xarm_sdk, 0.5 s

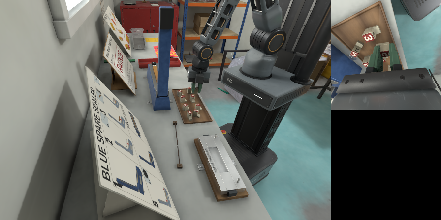R 375 -80 51, 1 0 -100, -84 54 -1, 18. Base. Camera 924 498 511, -43 -67 -61, -85 52 3
arm.set_servo_cartesian([375.5, -79.9, 50.8, -179.5, 0.2, -123.0])
arm.set_gripper_position(162)
base.move(0.0, 0.0, 0.0)

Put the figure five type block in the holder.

arm.set_servo_cartesian([417.8, -3.8, 95.0, -180.2, 0.5, -151.5])
arm.set_gripper_position(3)
